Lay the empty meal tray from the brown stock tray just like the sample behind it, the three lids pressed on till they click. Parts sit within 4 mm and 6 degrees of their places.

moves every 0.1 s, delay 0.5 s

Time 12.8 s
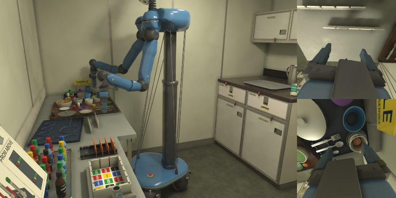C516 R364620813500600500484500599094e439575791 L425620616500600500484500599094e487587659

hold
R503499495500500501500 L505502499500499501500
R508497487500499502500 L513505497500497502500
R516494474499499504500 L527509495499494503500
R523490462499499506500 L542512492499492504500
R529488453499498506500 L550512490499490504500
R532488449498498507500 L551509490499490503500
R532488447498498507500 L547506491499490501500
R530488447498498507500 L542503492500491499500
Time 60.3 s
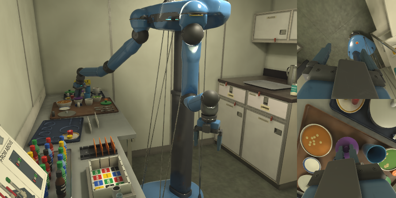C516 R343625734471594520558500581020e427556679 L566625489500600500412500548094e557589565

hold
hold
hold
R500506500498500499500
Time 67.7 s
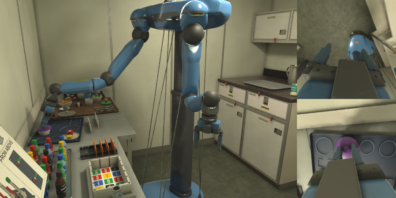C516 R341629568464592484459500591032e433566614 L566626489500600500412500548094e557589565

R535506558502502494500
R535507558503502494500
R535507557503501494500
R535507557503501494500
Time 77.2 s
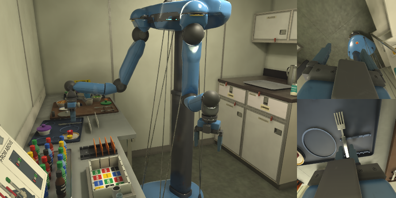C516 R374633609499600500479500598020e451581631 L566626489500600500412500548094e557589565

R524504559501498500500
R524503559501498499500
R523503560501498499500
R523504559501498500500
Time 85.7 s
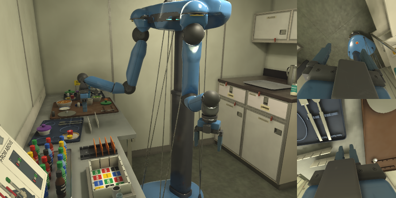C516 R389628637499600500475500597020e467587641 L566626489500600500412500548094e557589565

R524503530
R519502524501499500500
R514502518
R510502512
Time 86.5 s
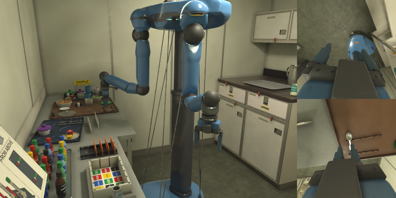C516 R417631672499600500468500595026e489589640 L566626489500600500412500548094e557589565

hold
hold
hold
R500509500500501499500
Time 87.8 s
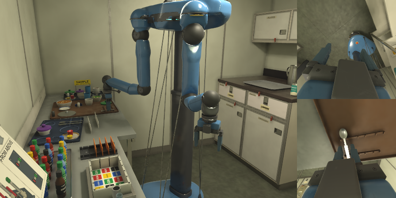C516 R420639676500600500469500595026e491589639 L566626489500600500412500548094e557589565

hold
R500500500
hold
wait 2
R500500500500500500497
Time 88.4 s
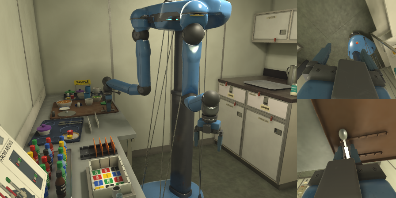C516 R420641676500600500469500595026e491589639 L566626489500600500412500548094e557589565

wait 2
R499490500
R495480498
R479478490500501500500
R462481482500502500500
R450490474500502500500
R446499468500502500500
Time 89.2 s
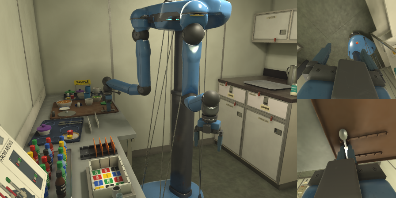C516 R420641676500600500469500595011e491589639 L566626489500600500412500548094e557589565

R448503461500503500500
R452503456500503500500
R458503452499503501500
R463502449499503501500
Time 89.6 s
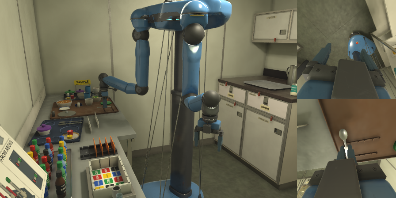C516 R412633672500600500470500595011e484589642 L566626489500600500412500548094e557589565

R470502451
R477502456500502500500
R484502465
R489502473499501501500
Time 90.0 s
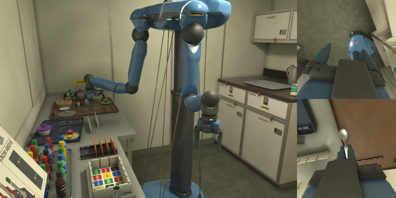C516 R389633655501600501474499597011e467587644 L566626489500600500412500548094e557589565

R493501481499501501500
R496500487
R497500492
R499500496
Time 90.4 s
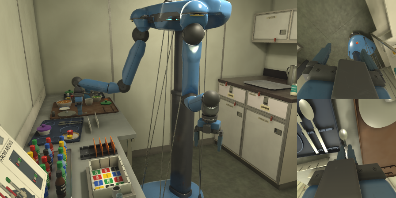C516 R375634635501600501477499597011e454583639 L566626489500600500412500548094e557589565

hold
R500500500
hold
hold
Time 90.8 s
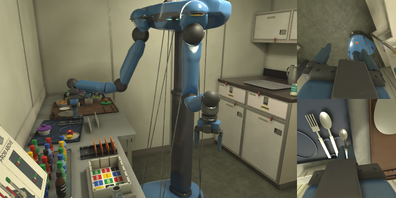C516 R371635625500600501479499598011e450582636 L566626489500600500412500548094e557589565

R501506501
R501513501
R500514501
R500511500
R500506500
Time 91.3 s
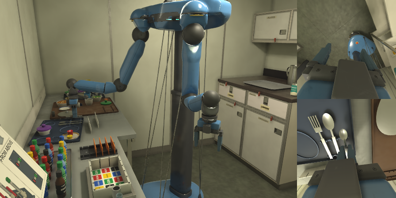C516 R371635624500600500479500598011e450581636 L566626489500600500412500548094e557589565

R501503500500501500509
hold
R500500500
hold
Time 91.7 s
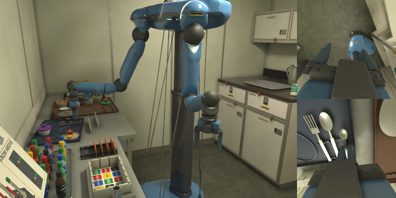C516 R371639624500600500479500598011e450581636 L566626489500600500412500548094e557589565

hold
hold
R500490501
R501479503
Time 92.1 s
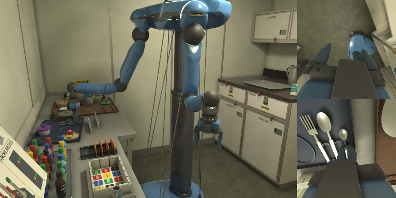C516 R371641624500600500480500598013e450581636 L566626489500600500412500548094e557589565

R504469515500503500500
R508465530500507500522
R511476545500512500500
R513490557500515499500
R515499562500515499500
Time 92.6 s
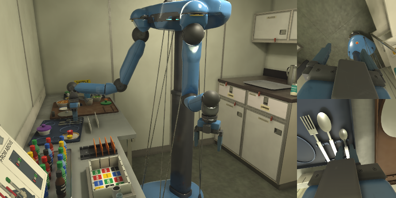C516 R371640625500600500480500598020e450581636 L566626489500600500412500548094e557589565

R515501562500515500500
R515502562500516500500
R514501562501516500500
R514501563501515500500
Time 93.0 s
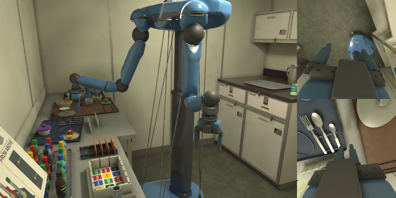C516 R374627636499600500490500599020e453583640 L566626489500600500412500548094e557589565

R515501563501515500500
R515501562501516499500
R514501562500516499500
R514501562500515500500
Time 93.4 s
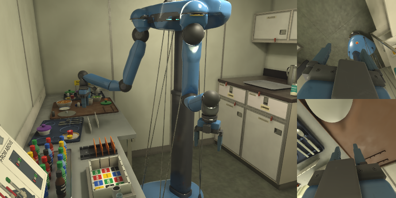C516 R381627663500600499513501599042e458584648 L566626489500600500412500548094e557589565

R514501562501515500500
R514501562501515500500
R514501560501515500500
R513501555501514500500
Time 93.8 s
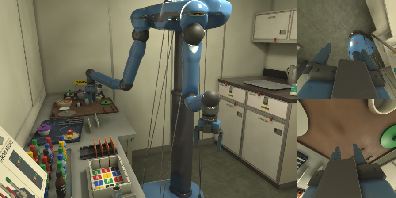C516 R388627691500600500536500593042e458583656 L566626489500600500412500548094e557589565

R511500548501512500500
R509500540501510500500
R508500533501508500500
R506500525500506500500
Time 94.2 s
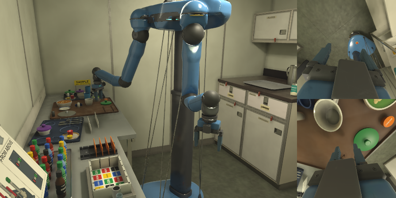C516 R393628714500600499554500584042e455580667 L566626489500600500412500548094e557589565

R505500519500505500500
R503500514501504500500
R502499510
R501499505500501500500
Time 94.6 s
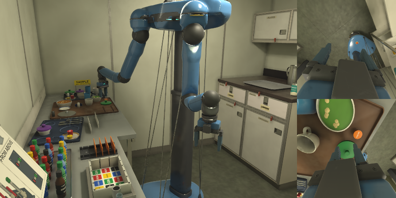C516 R399628739500600500571500570042e453574680 L566626489500600500412500548094e557589565

R501500502
hold
hold
hold
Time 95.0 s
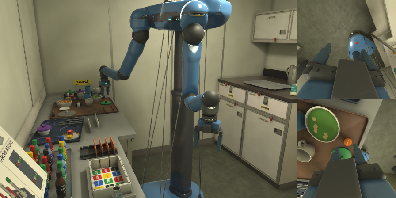C516 R402629748500600500576500564042e452570686 L566626489500600500412500548094e557589565

R499508500
R499516500
R499519499
R499517500
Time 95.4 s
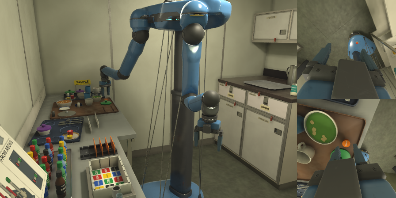C516 R402629750500600500577500564042e451569687 L566626489500600500412500548094e557589565

R500511500
R500505500
hold
hold
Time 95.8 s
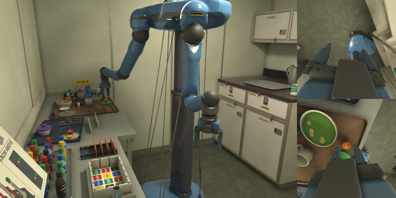C516 R402633750500600500577500564042e451569687 L566626489500600500412500548094e557589565

R500500500500500500497
hold
R500500500500500500496
hold
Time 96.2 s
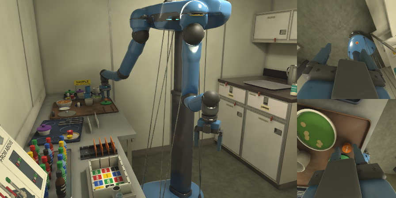C516 R402637750500600500577500564042e451568687 L566626489500600500412500548094e557589565

R501500500500500500497
hold
R500500500500500500497
hold
R500500500500500500497
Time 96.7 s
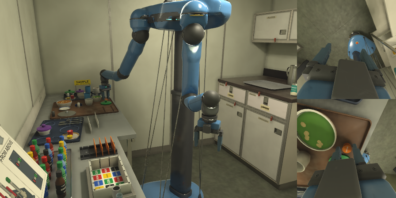C516 R402638750500600500577500564038e451568687 L566626489500600500412500548094e557589565

hold
R500500500500500500497
hold
hold
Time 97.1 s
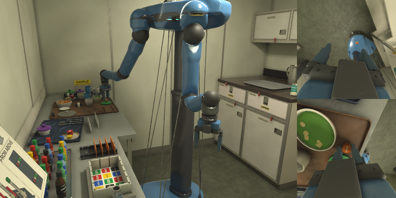C516 R402638750500600500577500564032e451568687 L566626489500600500412500548094e557589565

R500491499
R498480497
R489470490
R479466480
R468475470500501500500
R461489464
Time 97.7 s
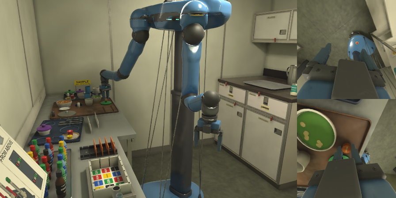C516 R402638750500600500577500564029e451568687 L566626489500600500412500548094e557589565

R461496465
R466498469
R472498474
R478498479
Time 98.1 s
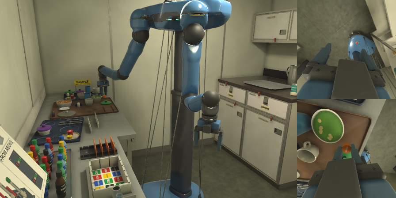C516 R397626745500600500577500564029e449569684 L566626489500600500412500548094e557589565

R483498484
R486498487
R490499491
R494500494
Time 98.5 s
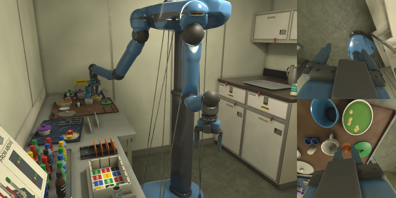C516 R381623730500600501578500563029e442568679 L566626489500600500412500548094e557589565

R497500497
hold
R500499499
hold
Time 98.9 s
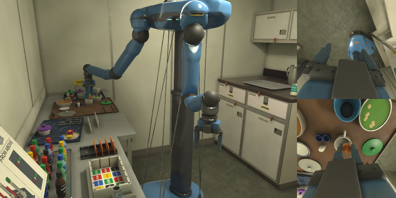C516 R373622723500600500578500563029e437567676 L566626489500600500412500548094e557589565

R500500500
hold
hold
hold
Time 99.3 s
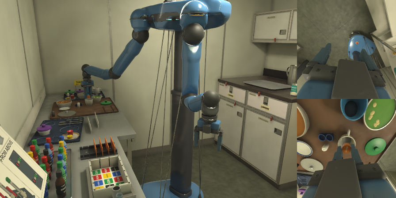C516 R370622721500600500578500563029e437566676 L566626489500600500412500548094e557589565

R500506500500501500500
R501512500
R501513500
R500511500
R500507500
